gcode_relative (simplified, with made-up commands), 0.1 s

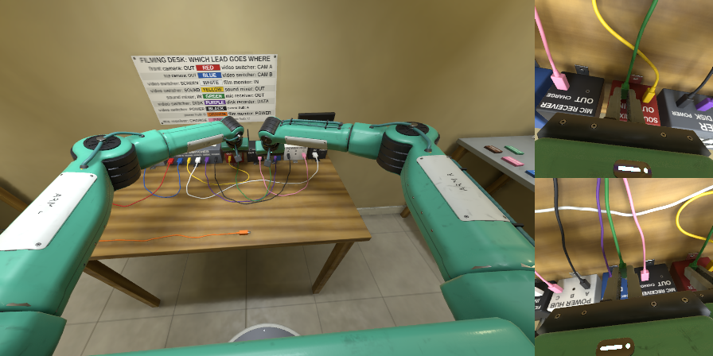R 774 -58 75, 42 0 -91, 0 100 0, 11. L 836 84 53, 42 0 -91, 0 100 0, 11. Base. Head -4 43. Camera 140 -6 561, 73 -5 -69, -7 -100 0

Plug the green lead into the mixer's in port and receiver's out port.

T1 G91 G1 X0.0 Y0.0 Z0.0 A0.0 B0.0 C0.0 S0.0
T2 G91 G1 X0.0 Y0.0 Z0.0 A0.0 B0.0 C0.0 S0.0
